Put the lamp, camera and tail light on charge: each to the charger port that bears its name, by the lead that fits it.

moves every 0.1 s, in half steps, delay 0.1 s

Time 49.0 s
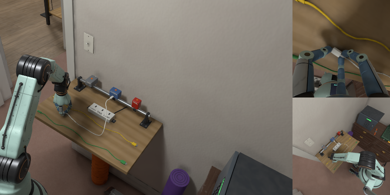C542 R425782505499600500585502447023t500464647i510505647m490505647e420660443

R505496499522500534500i494498499m506498497
R504496498521500535500i493499498m506499497
R504496498519500534500i493500497m507500496
R505496499520500533500
R504496498522500534500
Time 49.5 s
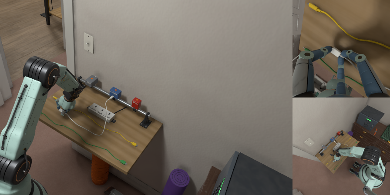C542 R426780504468593519579537451021t500464647i508504647m491504647e429657438

R503496499522500534500
R504498500520500533500
R503500499512502519500
R500500500505500508500
hold
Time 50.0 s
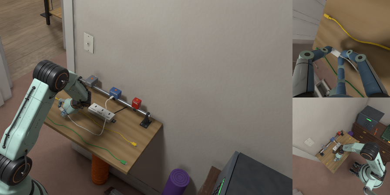C542 R426779505448579533567561458021t500464647i508504647m491504647e437660438

R500500500500500500500
Rt500505500i499500500m500501500
hold
Rt500505500
Rt500505500
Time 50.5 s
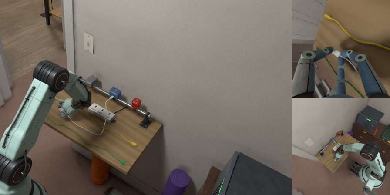C542 R426779505448579533567562458020t500468647i509505648m489505647e438660438

Rt500505500
Rt500505500
Rt500505500
Rt500505500
Rt500505500
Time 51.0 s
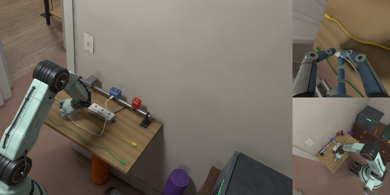C542 R426779505448579532567562458015t500475647i509505648m489505647e437660438

Rt500505500
Rt500505500
Rt500505500
Rt500506500
Rt500506500
